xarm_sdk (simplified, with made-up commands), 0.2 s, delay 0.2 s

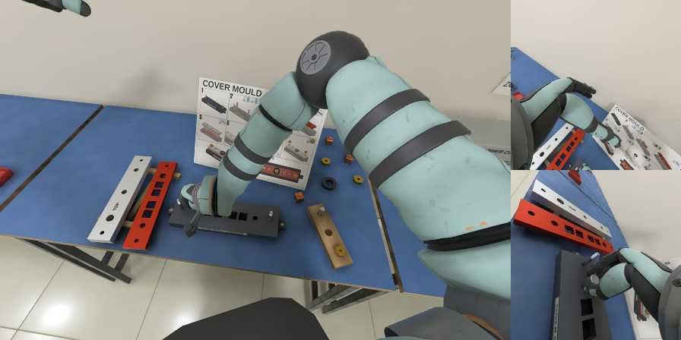R 453 47 51, 7 6 -100, 86 50 9, 14, tips 12 25 104, 21 50 105, 4 52 105. L 460 100 511, 41 -75 -52, -86 -51 7, 81, tips 13 10 103, 18 -89 104, 3 -89 105. Base. Head -16 45. Camera 127 -21 580, 60 -19 -77, -27 -96 3
right.set_servo_cartesian([452.9, 46.6, 50.5, 175.0, -0.8, 120.3])
right.set_gripper_position(143)
right.move_thumb(12.3, 25.0, 104.0)
right.move_index(20.5, 50.3, 105.3)
right.move_middle(3.9, 52.0, 104.5)
left.set_servo_cartesian([460.5, 99.7, 510.6, 172.1, -58.4, -52.3])
left.set_gripper_position(850)
left.move_thumb(12.7, 10.3, 103.3)
left.move_index(17.8, -89.0, 104.3)
left.move_middle(3.4, -89.5, 105.3)
base.move(0.0, 0.0, 0.0)
head.move(-15.9, 44.7)

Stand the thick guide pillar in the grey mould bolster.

right.set_servo_cartesian([453.4, 46.4, 49.1, 175.1, -0.7, 120.2])
right.set_gripper_position(284)
right.move_thumb(12.3, 19.1, 104.0)
right.move_index(20.5, 57.9, 105.3)
right.move_middle(4.4, 58.1, 104.5)
left.set_servo_cartesian([461.1, 99.6, 510.3, 172.3, -58.4, -52.5])
